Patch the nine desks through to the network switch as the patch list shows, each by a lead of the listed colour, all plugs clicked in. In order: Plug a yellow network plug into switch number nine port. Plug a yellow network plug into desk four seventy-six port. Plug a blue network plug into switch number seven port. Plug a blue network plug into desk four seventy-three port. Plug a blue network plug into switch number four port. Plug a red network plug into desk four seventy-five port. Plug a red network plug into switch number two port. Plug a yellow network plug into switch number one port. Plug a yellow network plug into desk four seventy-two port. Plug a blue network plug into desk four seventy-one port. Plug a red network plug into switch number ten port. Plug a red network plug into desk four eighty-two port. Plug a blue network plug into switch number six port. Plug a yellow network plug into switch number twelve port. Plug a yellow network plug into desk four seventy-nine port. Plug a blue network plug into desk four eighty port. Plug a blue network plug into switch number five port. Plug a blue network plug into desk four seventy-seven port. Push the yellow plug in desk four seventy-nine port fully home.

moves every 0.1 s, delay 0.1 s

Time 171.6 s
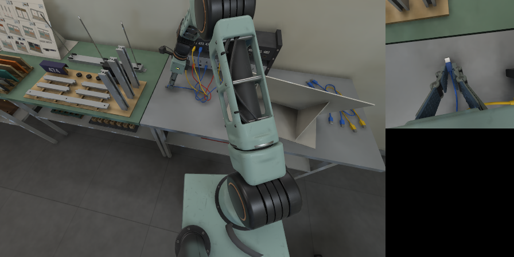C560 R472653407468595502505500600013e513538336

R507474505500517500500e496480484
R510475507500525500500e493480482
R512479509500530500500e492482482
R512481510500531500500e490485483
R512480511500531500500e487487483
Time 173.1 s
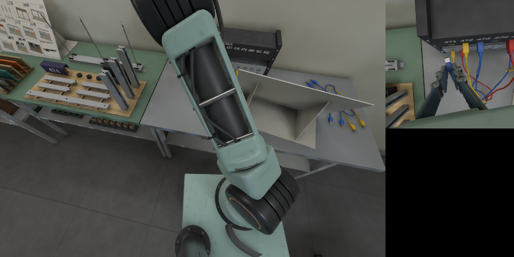C560 R489619422502595532600500493013e493526316

R505498510500511500500
R504503510500505500500
hold
R500501502
R500500500
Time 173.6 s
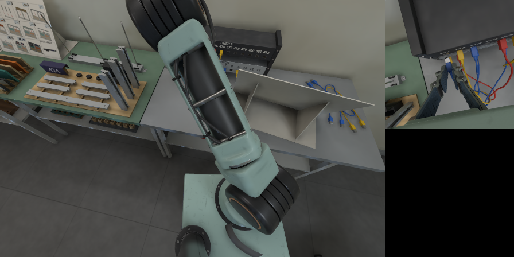C560 R491619426507595531598500479013e491531319

hold
hold
R501498502
R501497503501501500500e497503500
R501498504
R500499505
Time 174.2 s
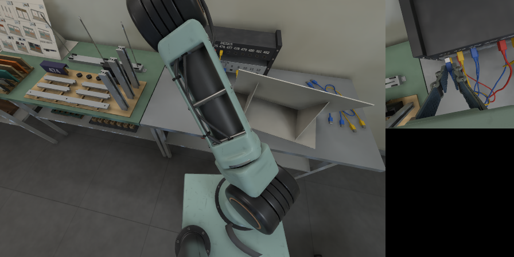C560 R492618427507595531598500479013e490532319

R502500506
R502500505
R501500505
R501500507
R501499508502500500500
